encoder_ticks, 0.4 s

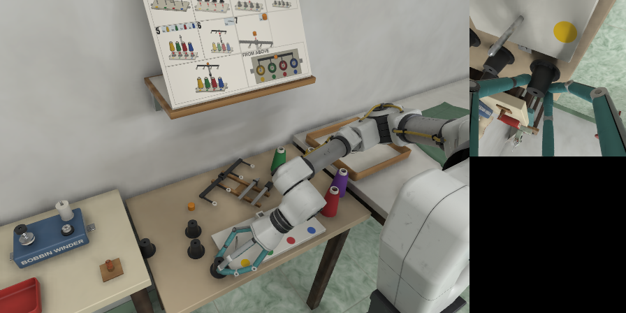R joints 67 22 -99 118 -142 47 123, 333 216 51, 18 66 -72, -97 26 0, 17, tips 0 -34 199, 4 4 198, -4 3 198. Torso joints 346. Camera -61 409 787, 68 -38 -63, -48 -88 2
2809,2299,926,3386,433,2582,3451,17,0,-34,199,4,4,198,-4,3,198,346

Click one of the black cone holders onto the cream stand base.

2927,2410,925,3454,576,2542,3394,17,0,-21,196,-10,-7,191,11,-6,191,345
